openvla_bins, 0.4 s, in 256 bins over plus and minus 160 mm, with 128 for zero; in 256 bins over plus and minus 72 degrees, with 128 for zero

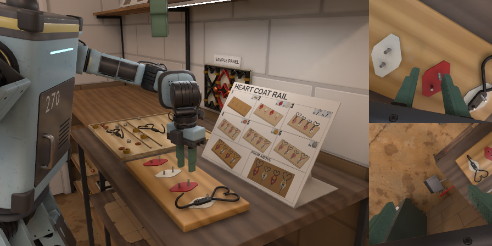R -35 -143 477, 2 96 29, -4 -29 96, 110. L 6 122 918, 3 96 29, 69 19 -69, 35. Base. Camera 457, -2 -96 -29

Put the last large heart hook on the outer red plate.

128 128 128 128 128 128 255 103 108 197 127 102 120 80 128 128 128
